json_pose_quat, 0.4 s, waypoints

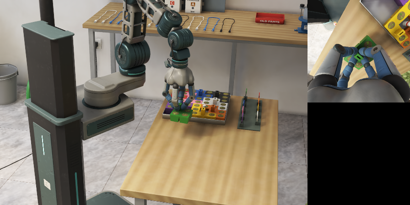R 207 -291 923, 0 0 -100, 48 -88 0, 16, tips 0 -16 157, 14 0 157, 0 18 158, -15 0 157. Base. Camera -1010 -1463 1740, 61 66 -43, 73 -68 1
{"arm": {"position": [0.207, -0.291, 0.923], "rotation": [0.001, 0.969, 0.247, -0.002], "gripper": 0.016, "thumb": [0.000, -0.016, 0.157], "index": [0.014, 0.000, 0.157], "middle": [0.000, 0.018, 0.158], "ring": [-0.015, 0.000, 0.157]}, "base": [0.000, 0.000, 0.000]}

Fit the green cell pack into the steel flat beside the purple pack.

{"arm": {"position": [0.239, -0.266, 0.920], "rotation": [-0.002, 0.869, 0.495, -0.001], "gripper": 0.001, "thumb": [0.000, -0.001, 0.149], "index": [-0.007, 0.000, 0.144], "middle": [0.000, -0.006, 0.144], "ring": [0.006, 0.000, 0.144]}}
